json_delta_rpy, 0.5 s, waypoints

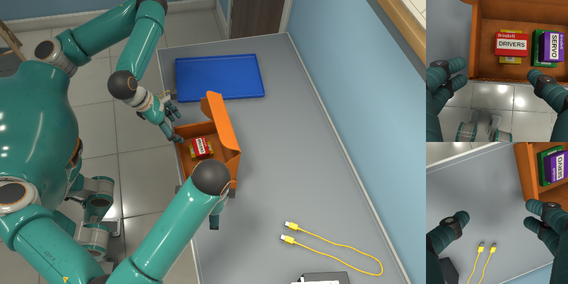R 555 -212 159, 6 22 -97, 6 97 22, 66, tips 0 -42 145, 12 41 147, -12 40 147. L 453 51 120, 50 7 -86, 21 -98 4, 72, tips 0 45 145, 12 -44 146, -12 -44 147. Base. Camera 524 -587 991, 3 56 -83, 100 -4 1

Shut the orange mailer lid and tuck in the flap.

{"right": {"position": {"x": 86.9, "y": 64.7, "z": 25.9}, "rotation": {"roll": -3.1, "pitch": 10.4, "yaw": -21.1}, "thumb": {"thumb_x": 0.0, "thumb_y": -0.5, "thumb_z": 0.7}, "index": {"index_x": 0.0, "index_y": 0.0, "index_z": 0.1}}, "left": {"position": {"x": 19.5, "y": 57.2, "z": 60.5}, "rotation": {"roll": -27.9, "pitch": 4.4, "yaw": -2.7}, "thumb": {"thumb_x": 0.0, "thumb_y": 0.5, "thumb_z": -0.1}, "index": {"index_x": 0.0, "index_y": -0.5, "index_z": 0.0}, "middle": {"middle_x": 0.0, "middle_y": -0.5, "middle_z": 0.0}}, "base": {"forward": -0.1, "left": 0.1, "turn_left": 0.0}}
